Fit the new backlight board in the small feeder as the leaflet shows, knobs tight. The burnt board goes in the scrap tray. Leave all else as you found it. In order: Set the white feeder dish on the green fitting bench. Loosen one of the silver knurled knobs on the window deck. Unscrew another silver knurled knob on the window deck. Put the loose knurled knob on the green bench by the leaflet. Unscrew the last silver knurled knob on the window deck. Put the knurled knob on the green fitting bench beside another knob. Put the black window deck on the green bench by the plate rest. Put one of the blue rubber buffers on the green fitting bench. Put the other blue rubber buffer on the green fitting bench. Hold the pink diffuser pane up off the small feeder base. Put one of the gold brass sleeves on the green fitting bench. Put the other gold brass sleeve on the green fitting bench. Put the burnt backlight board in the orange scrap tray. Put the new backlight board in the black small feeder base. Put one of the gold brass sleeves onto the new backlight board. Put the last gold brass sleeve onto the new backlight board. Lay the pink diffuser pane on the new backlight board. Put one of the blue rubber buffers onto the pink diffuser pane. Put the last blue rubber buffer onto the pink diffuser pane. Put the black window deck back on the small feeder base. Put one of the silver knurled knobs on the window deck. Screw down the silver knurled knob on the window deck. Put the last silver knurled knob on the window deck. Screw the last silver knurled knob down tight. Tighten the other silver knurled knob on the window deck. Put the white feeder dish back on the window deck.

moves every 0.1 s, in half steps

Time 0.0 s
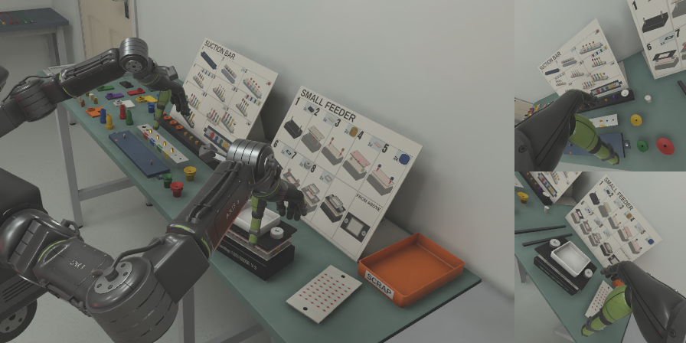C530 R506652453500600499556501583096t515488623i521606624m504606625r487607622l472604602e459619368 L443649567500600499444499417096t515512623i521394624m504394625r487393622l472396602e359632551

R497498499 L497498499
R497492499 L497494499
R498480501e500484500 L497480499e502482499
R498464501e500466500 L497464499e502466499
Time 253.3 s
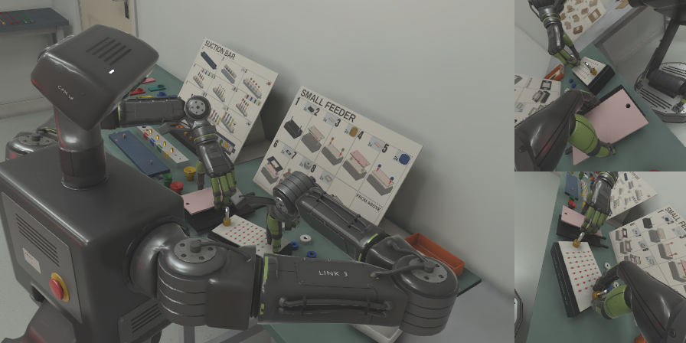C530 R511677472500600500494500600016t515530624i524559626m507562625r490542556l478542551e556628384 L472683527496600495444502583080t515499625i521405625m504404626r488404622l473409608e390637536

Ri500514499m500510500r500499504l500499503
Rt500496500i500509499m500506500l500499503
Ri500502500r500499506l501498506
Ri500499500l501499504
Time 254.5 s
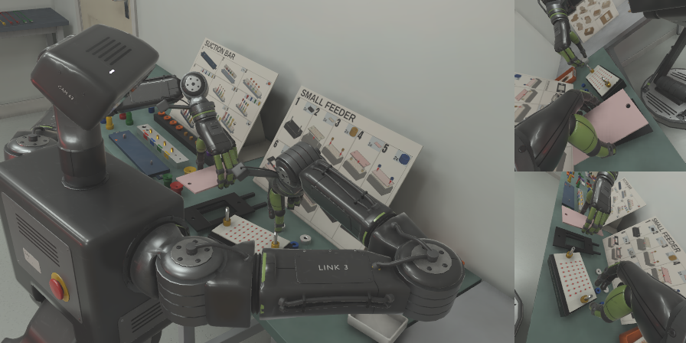C530 R512659471500600501495499600032t515524624i524570625m507570625r490540566l478539559e556621384 L473664524497600495434502575080t515499625i521405625m504404626r488404622l473409608e389631536

R543444455500510500500 L526440447500434500500e471464499
R557462439500514500500 L531466436500422500500e471460499
R559482435498514501500 L531484436500422500500e480464498
R559496440498514501500 L530494442499426498500e502470499
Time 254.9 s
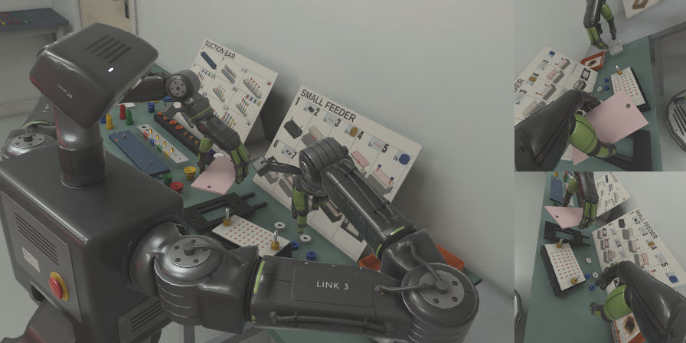C530 R524653459500600500505500600031t515524624i524570625m507570625r490540566l478539559e554619368 L480658512499600494404501528080t515499625i521405625m504405626r488404622l473409608e384622536

R557500444500514500500 L527498445499430498500e517474501
R554498446500514500500 L527496445499430498500e539468502
R552498444500514500500 L526498444499430498500e559462501
R555498440500514500500 L528498443501428497500e585460497
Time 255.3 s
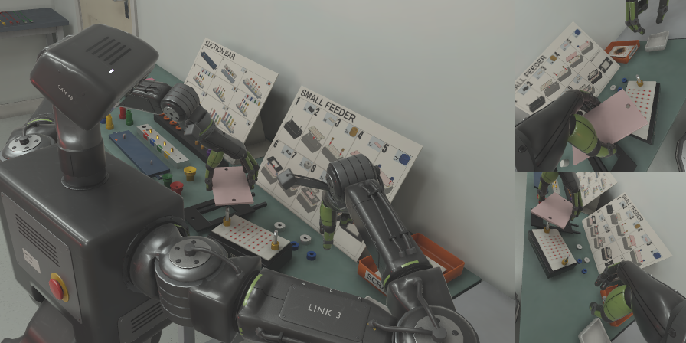C530 R536653447500600501515499599031t515524624i524570625m507570625r490540566l478539559e549621352 L486658500502600495403501477080t515499625i521405625m504405626r488404622l473409608e392616536

R558498438500514500500 L530498442501424497500e613462489
R562498436500514500500 L531504441499422498500e633466476
R562498436500514500500 L531512441499424498500
R554498443499514498500 L524522452500436500500
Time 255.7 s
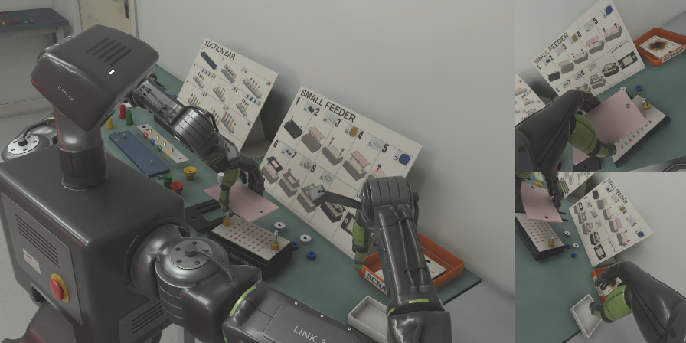C530 R549653433499600501526499597031t515524624i524570625m507570625r490540566l478539559e541623337 L493660487506600497429502430080t515499625i521405625m504405626r488404622l473409608e419609531

R539496457499512498500 L513528471500460500500
R520496476 L503526489500482500500
R506496491 L497514499
hold
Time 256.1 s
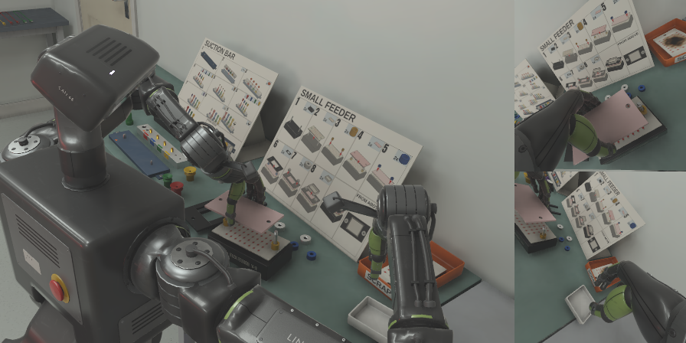C530 R554653428500600500529500596031t515524624i524570625m507570625r490540566l478539559e537623332 L494665485506600498439502421080t515499625i521405625m504405626r488404622l473409608e430610527

hold
hold
hold
hold
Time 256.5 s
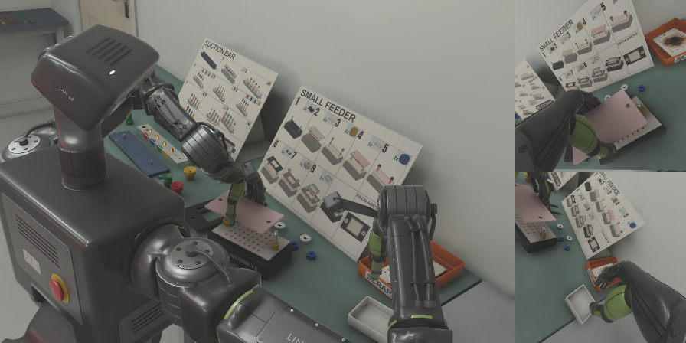C530 R554653428500600500529500596031t515524624i524570625m507570625r490540566l478539559e537623332 L494665485506600498438502421080t515499625i521405625m504405626r488404622l473409608e430610527

R495498503 L496498500
hold
L497498502
hold
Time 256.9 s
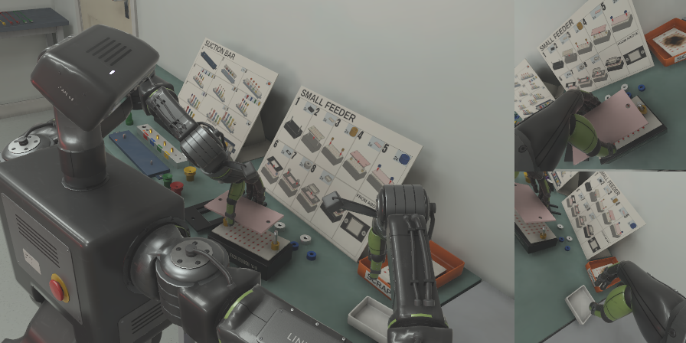C530 R554653428500600500529500596031t515524624i524570625m507570625r490540566l478539559e537623332 L494665485506600498438502421080t515499625i521405625m504405626r488404622l473409608e430610527

hold
L507500493500498500500
L517502485501498502500
L518504484
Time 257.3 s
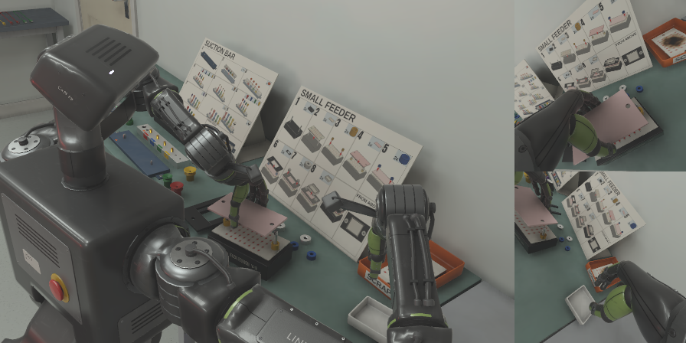C530 R554653428500600500529500596031t515524624i524570625m507570625r490540566l478539559e537623332 L496665483505600498439502421080t515499625i521405625m504405626r488404622l473409608e432611526

L516506488
L507508493
L499508498
L496508500
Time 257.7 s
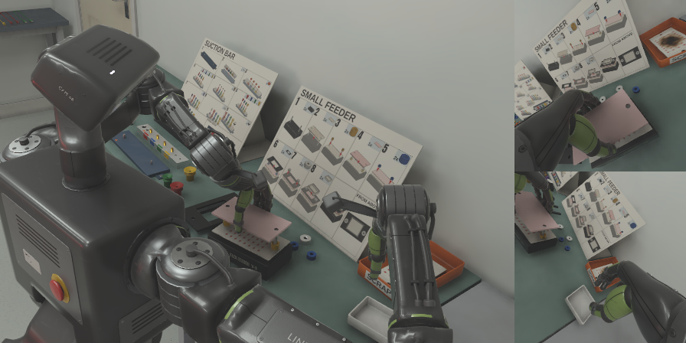C530 R554653428500600500529500596031t515524624i524570625m507570625r490540566l478539559e537623333 L498667482505600499439502421080t515499625i521405625m504405626r488404622l473409608e435612524

L497508499
hold
L498500501
hold
hold
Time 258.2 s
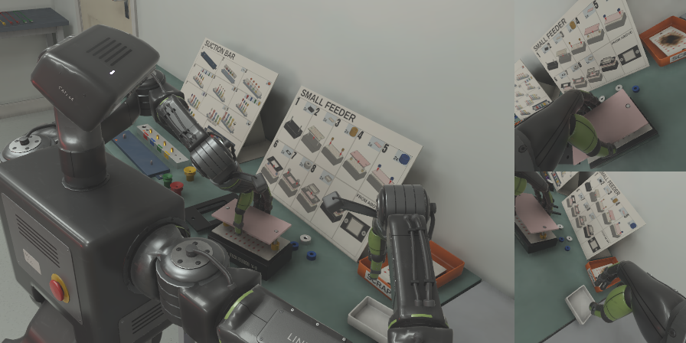C530 R554653428500600500529500596031t515524624i524570625m507570625r490540566l478539559e537623333 L498669482505600499439502421080t515499625i521405625m504405626r488404622l473409608e435613524

L497504499e502496499
L497510499
L497508499
hold
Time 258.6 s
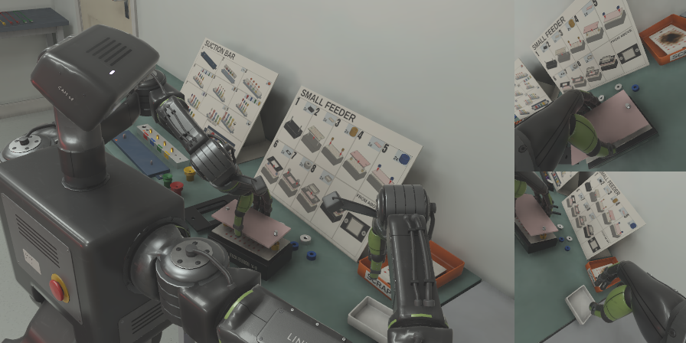C530 R554653428500600500529500596031t515524624i524570625m507570625r490540566l478539559e537623333 L498670482505600499439502421080t515499625i521405625m504405626r488404622l473409608e436613524

hold
hold
L497498499499500498500
L497500499498500497500
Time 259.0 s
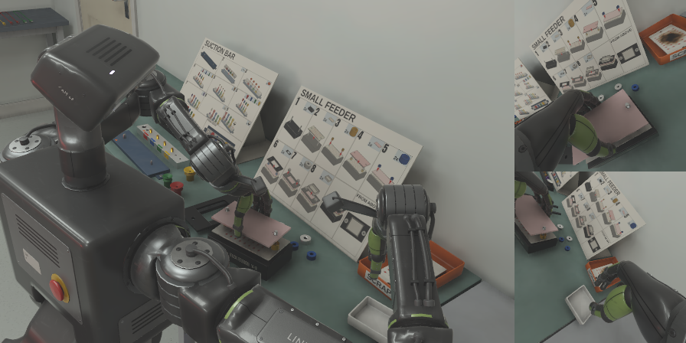C530 R554653428500600500529500596031t515524624i524570625m507570625r490540566l478539559e537623333 L498670482505600498439502421080t515499625i521405625m504405626r488404622l473409608e436613524

L496502500498500497500
L497502502498500497500
hold
L497498499499498498500
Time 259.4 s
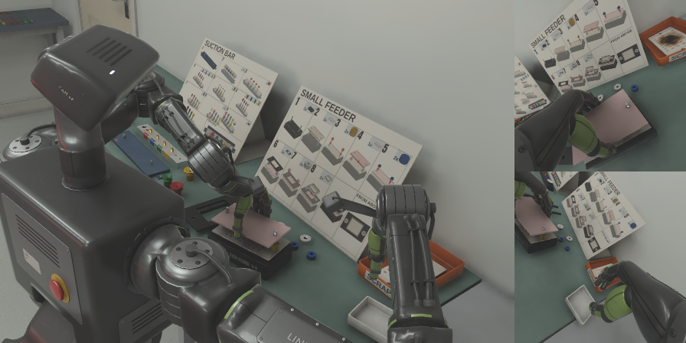C530 R554653428500600500529500596031t515524624i524570625m507570625r490540566l478539559e537623333 L498671482507600497439502421080t515499625i521405625m504405626r488404622l473409608e435614525

L497498499
hold
hold
L498504501501502502500
L498510501
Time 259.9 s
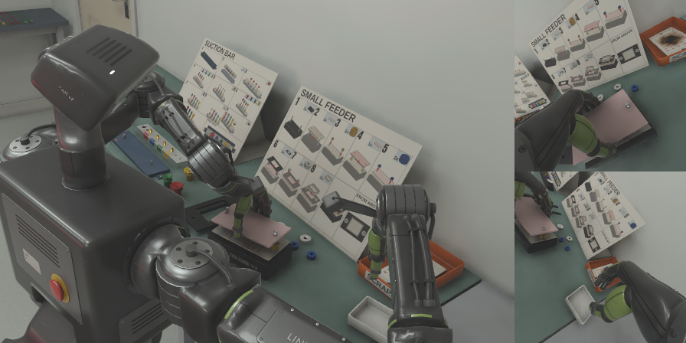C530 R554653428500600500529500596031t515524624i524570625m507570625r490540566l478539559e537623333 L498671482507600497440502420080t515499625i521405625m504405626r488404622l473409608e435614525

L498516501501502502500i501508501m500504499r499502500
L497516499
L497510499
hold
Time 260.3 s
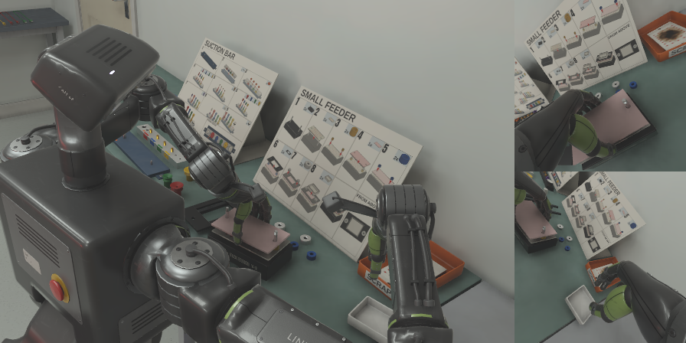C530 R554653428500600500529500596031t515524624i524570625m507570625r490540566l478539559e537623333 L498675482506600498439502421080t515500624i522405625m504405625r487405621l473409608e435616525

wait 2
Rt500498500i500501500m500501500 Lt500493501i500504501m500502500r500501500
Lt500501500i500501500m500501500r500501500
Rt500499500 L498496501t500502500i500498500m500498500r500498500l500498499
Ri500501500 Lt500504500i500496500m500495500r500495500l500496498
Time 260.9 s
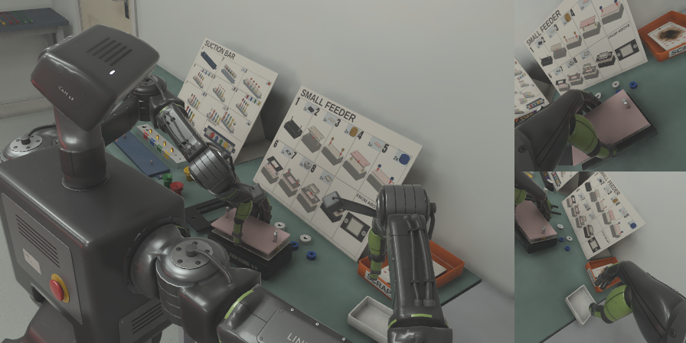C530 R554653428500600500529500596034t515522624i524571625m507571625r490540566l478539559e537623333 L498675482506600497439502421082t515502624i522404625m504404625r487404621l473409608e435616525

Lt500507499i500495500m500492500r500492500l500489495
L497498499t500506500i500495500m500495500l499490496
hold
Lr501500500
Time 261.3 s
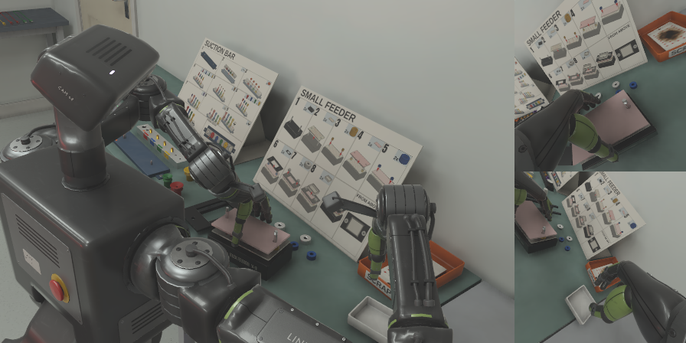C530 R554653428500600500529500596034t515522624i524571625m507571625r490540566l478539559e537623333 L498675482506600498439502421096t515509624i522397625m504398625r487397622l472398604e435616525

L497492499i499500500
L497478499
R494498509500498500500 L497458502
R487498520500490500500 L495436503e490460499
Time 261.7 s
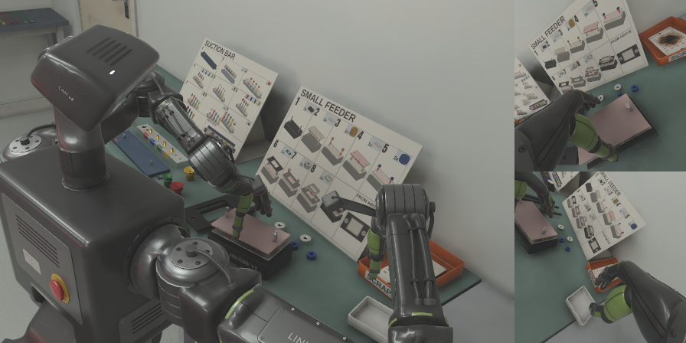C530 R553653430500600500528500596034t515522624i524571625m507571625r490540566l478539559e538623333 L498669482506600497439502421096t515509624i521397625m504398625r488397622l472398604e435614525

R477498542500478500500 L486422511500502500500e476452503
R466498566500466500500 L470416523500506500500e452454513
R457498583500456500500 L450432540501510502500
R450496594500450500500 L431460556501514502500
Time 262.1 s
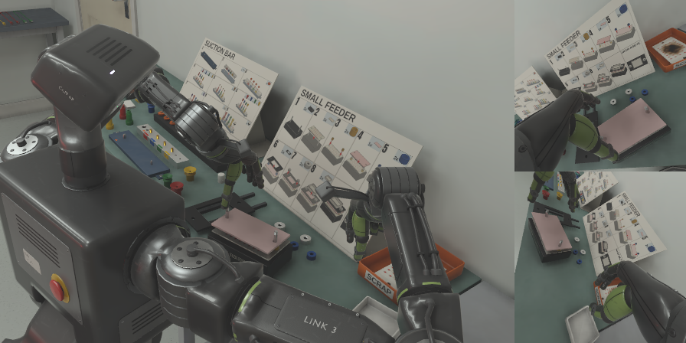C530 R546653444499600500501500600034t515522624i524571625m507571625r490540566l478539559e546622345 L491653488506600498434502425096t515509624i521397625m504398625r488397622l472398604e424605528

R447496601502446499500e545492604 L421484566499518503500
R448496603502446499500e539492612 L418494569500518504500
R449496600502446499500e530490620 L417498568502518503500
R448498598500446500500 L418498565501518502500
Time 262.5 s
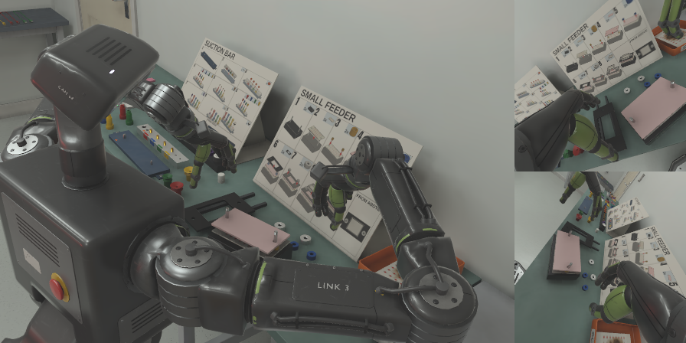C530 R535653466500600500461500592034t515522624i524571625m507571625r490540566l478539559e554621369 L473652503503600498425501434096t515509624i521397625m504398625r488397622l472398604e396609535

R449502600502446499500 L418498565501518502500
R449512597502448499500 L419500567502518503500
R457536583502456499500 L420500568502518503500
R469570559500468500500 L420498568501518502500
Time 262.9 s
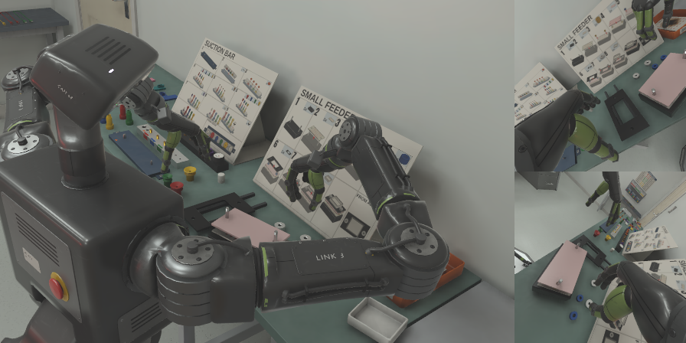C530 R526659486500600499431500573034t515522624i524571625m507571625r490540566l478539559e555623396 L456653518502600498417500445096t515509624i521397625m504398625r488397622l472398604e366616531

R482592535501480502500e491542543 L421498566501518502500
R492596517503490501500 L421496563502518503500
R497580507502496499500 L425496561504516502500
R499558503502498499500 L431498556503516501500
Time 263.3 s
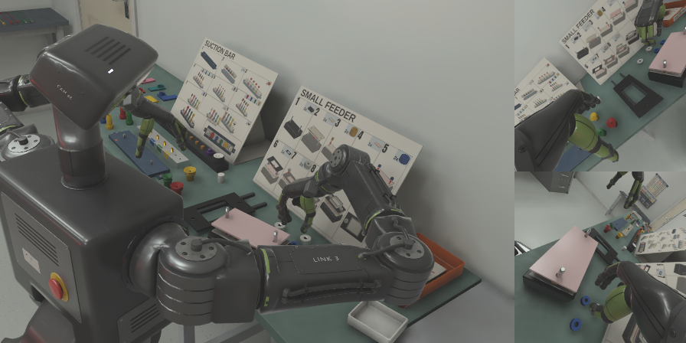C530 R524676490499600499426500567034t515522624i524571625m507571625r490540566l478539559e553632402 L441652531501600499411500455096t515509624i521397625m504398625r488397622l472398604e345622519

R500534500 L442498547501512502500
R501514497 L458498535501510502500
L477498519
L491498505501502502500
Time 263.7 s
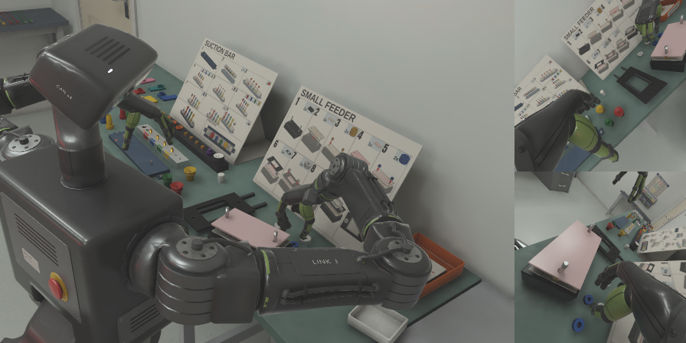C530 R523681490500600500426500567034t515522624i524571625m507571625r490540566l478539559e553635402 L432653539501600500408500461096t515509624i521397625m504398625r488397622l472398604e338623512

hold
hold
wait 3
R502498496 L501496494
hold
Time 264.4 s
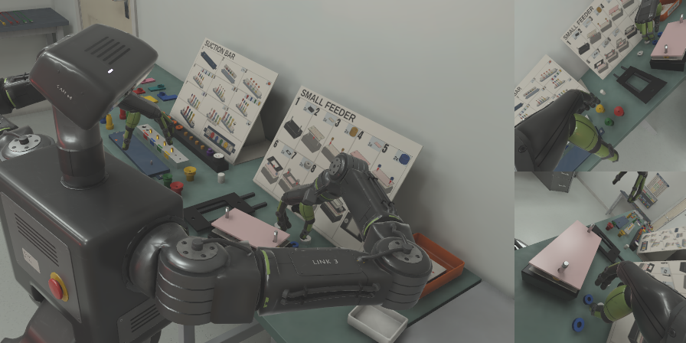C530 R524681490500600500426500567034t515522624i524571625m507571625r490540566l478539559e553635402 L432652539500600500408500461096t515509624i521397625m504398625r488397622l472398604e338623513

hold
hold
R501508494
R503520493
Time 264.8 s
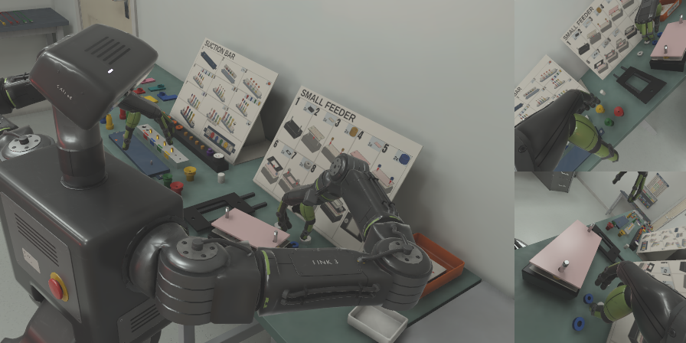C530 R524682490500600500426500567034t515522624i524571625m507571625r490540566l478539559e553635402 L432652539500600500408500462096t515509624i521397625m504398625r488397622l472398604e338623513

R501530494500498500500
R502534496 L501498497
R501532497
R501524497
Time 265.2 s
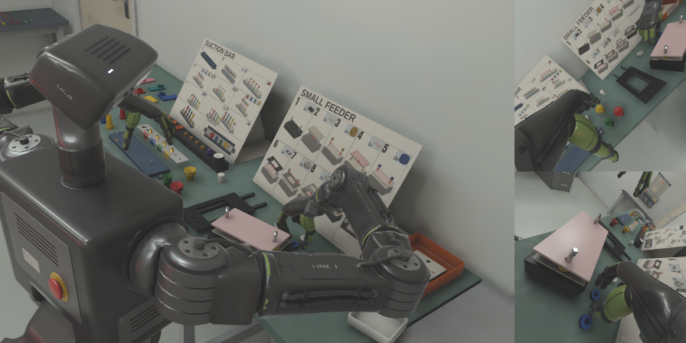C530 R524689489500600500425500566034t515522624i524571625m507571625r490540566l478539559e552639401 L432652539500600500408500462096t515509624i521397625m504398625r488397622l472398604e338623513

R499512498
hold
hold
hold
Rt500505500i500496500m500495500
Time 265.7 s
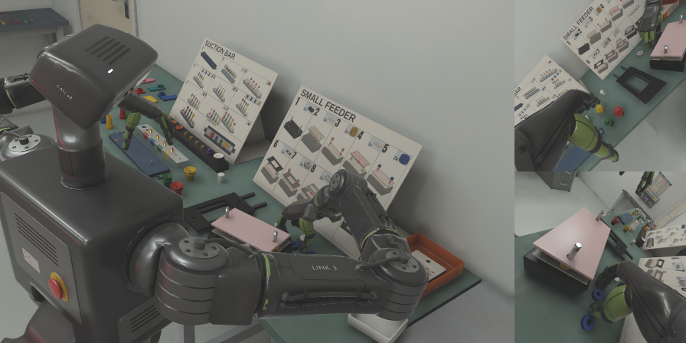C530 R524691489500600500425500566034t515522624i524571625m507571625r490540566l478539559e552639401 L432652539500600500408500462096t515509624i521397625m504398625r488397622l472398604e338623513

hold
Rt500505500i500495500m500495500
Rt500505500i500495500m500495500
Rt500504500i500495500m500495500
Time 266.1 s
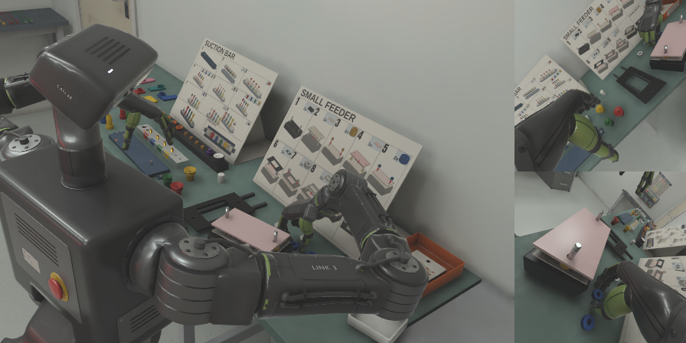C530 R524691489500600500425500566020t515529624i524565625m507564625r490540566l478539559e552639401 L432652539500600500408500462096t515509624i521397625m504398625r488397622l472398604e338623513

Rt500504500i500495500m500495500
Rt500505500i500495500m500495500
Rt499500500i500495500m499500500
Ri500495500
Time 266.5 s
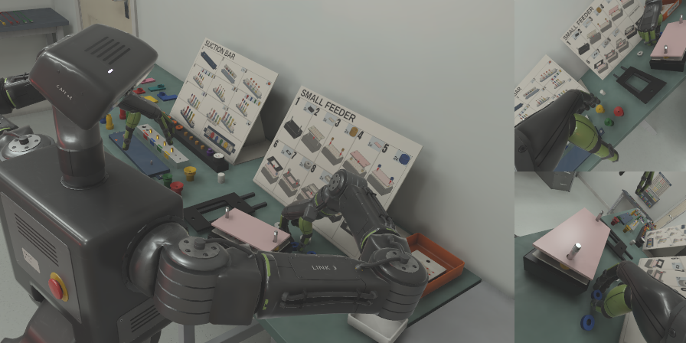C530 R524691489500600500425500566016t515530625i524560626m506562626r490540566l478539559e552639401 L432652539500600500408500462096t515509624i521397625m504398625r488397622l472398604e338623513

Rt500506498i499499499m500496498
Rt502512497i499498499m500494498r500500497l501500498
Rt502509498i499500499m500496499
Ri500498499m500496499r500500497l501500497
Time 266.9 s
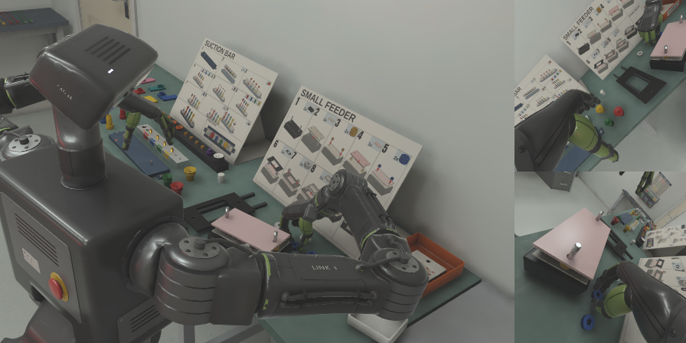C530 R524691489500600500425500566014t516532624i524560625m506561626r490540564l479539557e552639401 L432652539500600500408500462096t515509624i521397625m504398625r488397622l472398604e338623513

Rt500508498i500497499m500495498r500500497
R501488497t500509498i499496499r500500497l500500498e502490499
R501474497i499496499r500500497l500500498e503482498
R499450498r500500497l500501498e504474500
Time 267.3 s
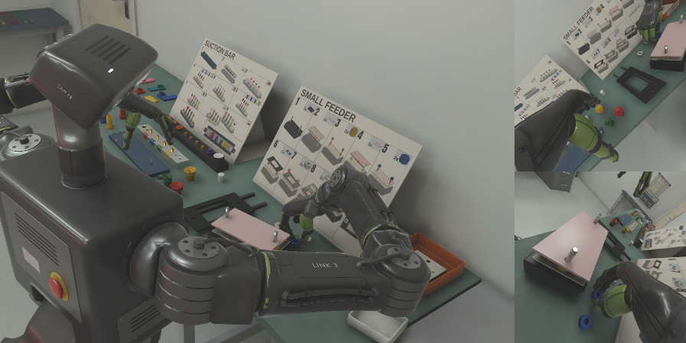C530 R524687489500600500425500566014t515532625i524560625m506561626r490540560l479539555e553637401 L432653539500600500408500462096t515509624i521397625m504398625r488397622l472398604e338623513

R495428496500502500500e504468500
R489408497500506500500r500501498l500501498e505456497
R481396500500512500500
R462402500500522500500
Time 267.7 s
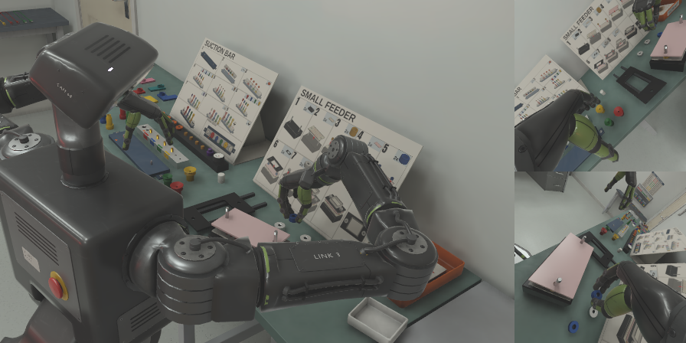C530 R521668490500600500430500571014t515532625i524560625m506561626r490541558l479541552e554629401 L432652539500600500408500461096t515509624i521397625m504398625r488397622l472398604e338623513

R437418504500538500500r499501499l500501499
R416448505498550501500
R407476506498556501500t501510497m500494498r500501499
R404496508500560500500t501511497i499495499r500501499
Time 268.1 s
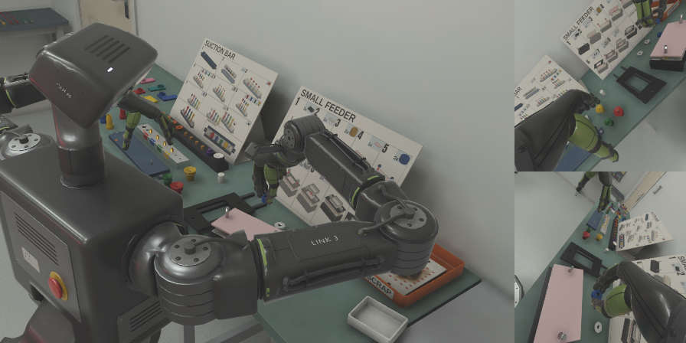C530 R506659491500600499456501590014t515532625i524560625m506561626r490542557l478541552e553619404 L432652539500600500408500462096t515509624i521397625m504398625r488397622l472398604e338623513

R405504507501560502500t501512496i499495498m499493497l500500499
R414512506501554502500r500501499e472466565
R441520503501538502500
R468520501501520502500
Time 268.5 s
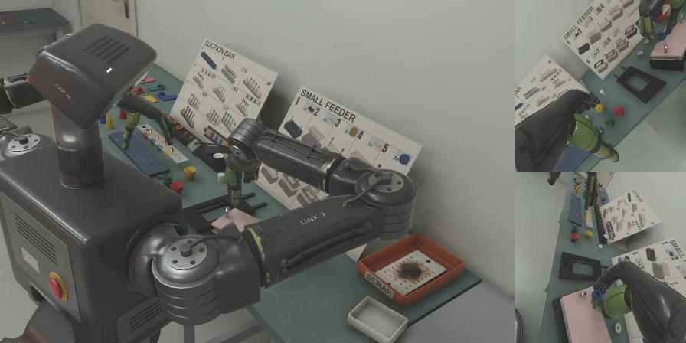C530 R488662493500600500493500600013t515533624i523560625m506561625r490543556l478541551e548612416 L431653539500600500408500461096t515509624i521397625m504398625r488397622l472398604e338623513

R489512497501508502500t501510497
Rt501508498i500497499m500495498
hold
hold
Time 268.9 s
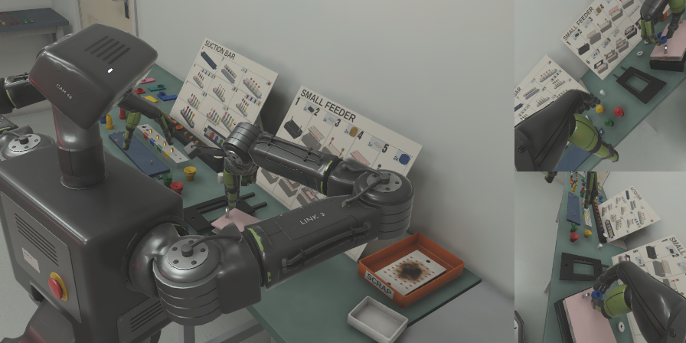C530 R487663493500600501495499600013t516532624i524560625m506561625r490543556l478541551e547613418 L432652539500600500408500462096t515509624i521397625m504398625r488397622l472398604e338623513

R491500496t500508498
R482502494
R484506493
R491508496
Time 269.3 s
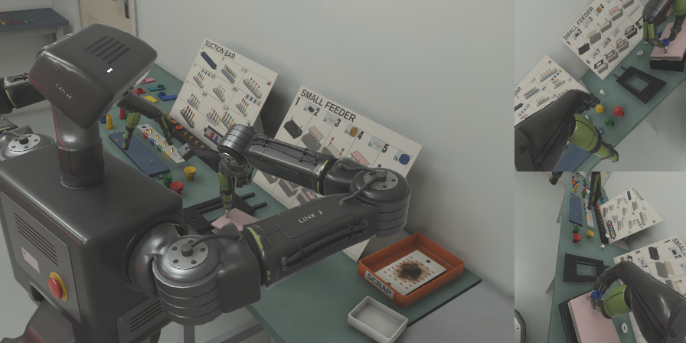C530 R484664493500600501494499600014t516532624i524560625m506561625r490543556l478541551e546613419 L432652539500600500408500462096t515509624i521397625m504398625r488397622l472398604e338623513

R498508497
R501508497
R501508497
R501506497
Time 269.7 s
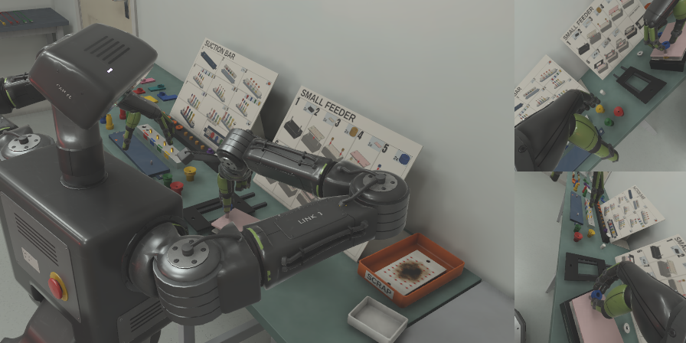C530 R484666492500600501494499600014t516532624i524560625m506561625r490543556l478541551e546615420 L432652539500600500408500461096t515509624i521397625m504398625r488397622l472398604e338623513

hold
hold
hold
R499510498
R499522498
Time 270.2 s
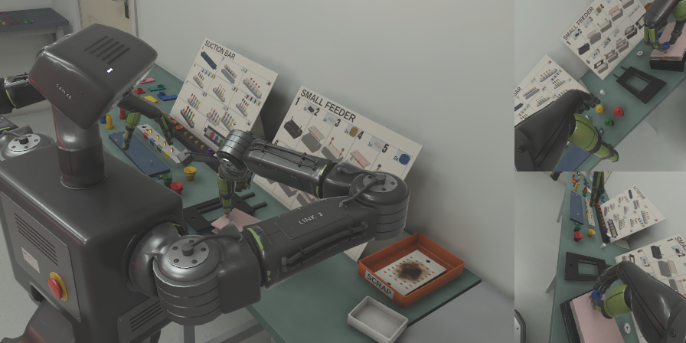C530 R484667492500600501494499600014t516532625i524560625m506561625r490543556l478541551e546616420 L432652539500600500408500462096t515509624i521397625m504398625r488397622l472398604e338623513

R501526497
R501520497
R501510497
R501502497500500500500
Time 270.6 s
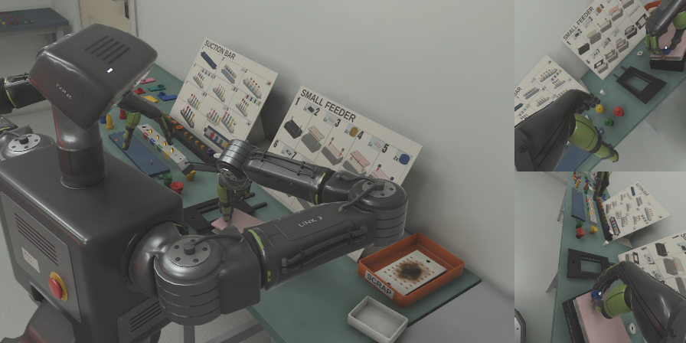C530 R484672492500600501494499600014t516532625i524560625m506561625r490543556l478541551e547618420 L432652539500600500408500462096t515509624i521397625m504398625r488397622l472398604e338623513

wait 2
Rt500505499i500499500m500497499
R501498497t499500500i500499500m500499500
Rt500498500i500502500m500502500
Rt500496500i500504500m500504500
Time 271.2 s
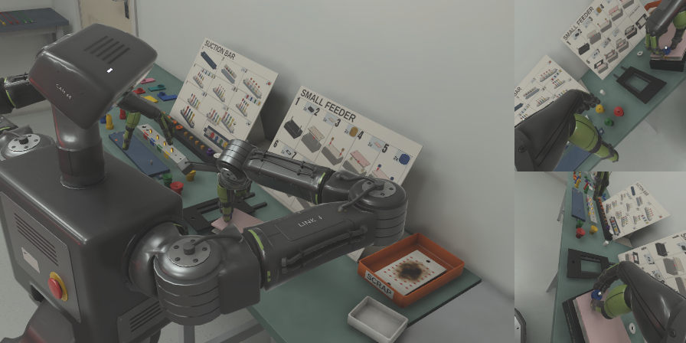C530 R484672492500600500494500600017t515530625i524561625m506563626r490543556l478541551e547618420 L432652539500600500408500462096t515509624i521397625m504398625r488397622l472398604e338623513

Rt500491500i500511500m500510500r500499502l500499501
Ri500509500m500509500r500498504l501497503
Rt500495500m500505500r500499503l501498505
Rr500499506
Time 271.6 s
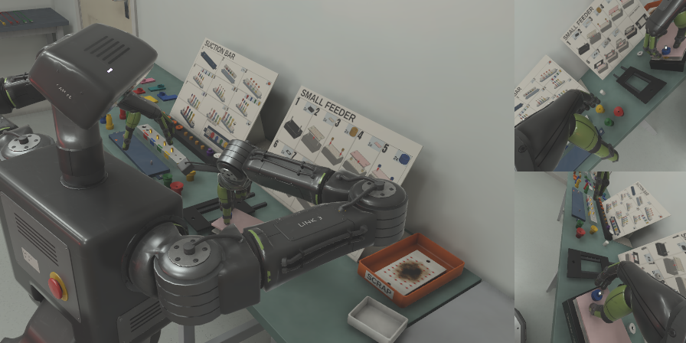C530 R484672492500600500494500600034t515522625i524571625m506571626r490541560l479539555e547618420 L432652539500600500408500462096t515509624i521397625m504398625r488397622l472398604e338623513

hold
Rr500499505l500500502
R499490498r500500502
R499478498t500501500r500500502l500500502
